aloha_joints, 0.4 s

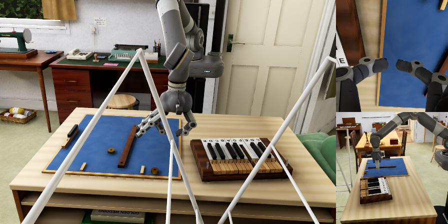R joints 27 49 33 84 -49 66 82, 690 -67 84, 0 -2 -100, 8 -100 2, 13, tips 0 -19 158, 30 125 156, 0 17 160, -30 125 157. Torso joints 787. Base. Camera 1553 -66 570, -91 -3 -42, -4 100 3
[0.470, 0.855, 0.572, 1.459, -0.855, 1.155, 1.425, 0.09, 0.000, -0.019, 0.158, 0.030, 0.125, 0.156, 0.000, 0.017, 0.160, -0.030, 0.125, 0.157, 0.787, 0.000, 0.000, 0.000]

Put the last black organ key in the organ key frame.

[0.612, 0.861, 0.562, 1.445, -0.859, 1.154, 1.285, 0.09, 0.000, -0.019, 0.158, 0.030, 0.125, 0.156, 0.000, 0.017, 0.160, -0.030, 0.125, 0.157, 0.787, 0.000, 0.000, 0.000]
